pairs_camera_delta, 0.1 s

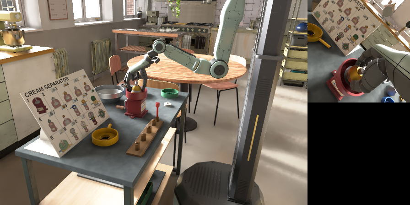R -97 -85 1351, -2 92 38, -100 -1 -2, 51, tips 20 21 149, 31 90 150, 8 91 150, -14 51 67. Base. Camera 599, 3 -93 -38

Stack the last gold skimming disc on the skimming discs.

position x=+0 y=+4 z=+2 rotation rx=+0.0 ry=+0.0 rz=+0.2 grip=-15 thumb thumb_x=+0 thumb_y=+6 thumb_z=-1 index index_x=+0 index_y=-3 index_z=-1 middle middle_x=+0 middle_y=-3 middle_z=-1 ring ring_x=+0 ring_y=-1 ring_z=+1 | base forward=+0 left=+0 turn_left=+0.0
